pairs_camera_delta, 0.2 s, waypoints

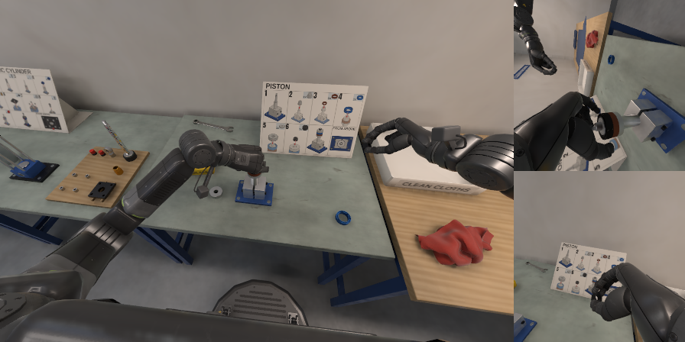R 301 -70 503, -49 23 84, 19 -91 36, 11, tips 15 33 124, 24 57 125, 6 61 125, -10 43 56, -22 42 51. L -10 -17 612, 15 0 99, -97 -18 15, 42, tips 15 -8 124, 15 -86 126, 6 -43 74, -10 -41 66, -21 -39 60. Base. Head 6 50. Camera 640, 0 -63 -78

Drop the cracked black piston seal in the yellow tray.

R: position x=+0 y=+0 z=+0 grip=-11 thumb thumb_x=+0 thumb_y=+15 thumb_z=-5 index index_x=-1 index_y=-5 index_z=-2 middle middle_x=+0 middle_y=-10 middle_z=-5 ring ring_x=+0 ring_y=+0 ring_z=+0 little little_x=+0 little_y=+0 little_z=+0 | L: position x=+0 y=+0 z=+0 grip=-6 thumb thumb_x=+0 thumb_y=-4 thumb_z=+0 index index_x=+0 index_y=+4 index_z=+0 middle middle_x=+0 middle_y=+0 middle_z=+0 little little_x=-1 little_y=+0 little_z=-1 | base forward=+0 left=+0 turn_left=+0.0
